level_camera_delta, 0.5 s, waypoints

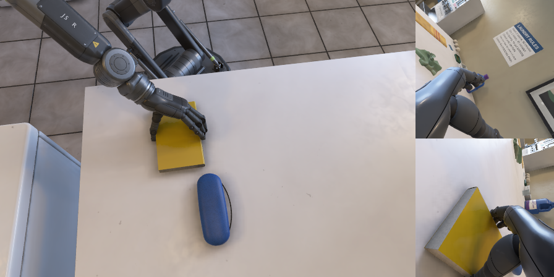R -72 627 297, 10 86 -50, 99 -2 15, 96, tips 15 -15 121, 21 112 121, 4 109 124, -12 107 121, -28 103 103. L 224 223 606, -11 -16 -98, -99 -5 12, 96, tips 15 12 123, 21 -106 124, 4 -106 125, -13 -107 122, -28 -104 102. Camera 639, 0 91 41, 100 0 0

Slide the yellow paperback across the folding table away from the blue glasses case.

R455502485500501501499t500509502i500485505m500495501r501496501l500500500 L500500500500500500500
